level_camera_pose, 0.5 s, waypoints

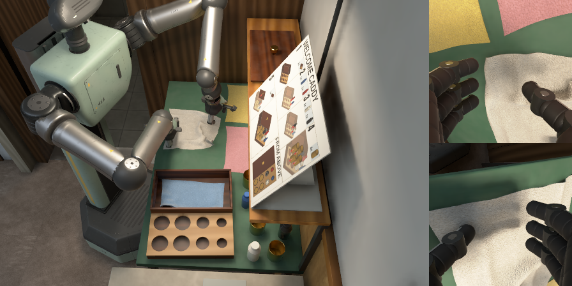R -190 1228 1026, 3 86 51, 5 -51 86, 55, tips 0 -37 145, 23 36 146, 0 36 147, -23 35 147. L 5 1183 1094, 8 95 31, -40 32 -86, 47, tips 0 33 145, 23 -32 147, 0 -32 147, -23 -31 146. Base. Camera 2065, 0 78 62, 100 0 0
R453807506503586551505449586055t500500500i500500500m500500500r500500500 L501796524508595531460532414047t500500500i500500500m500500500r500500500 B500500500

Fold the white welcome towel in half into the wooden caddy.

R452808506502586551506449586061t500494501r500501500 L501795520507596528454528416047
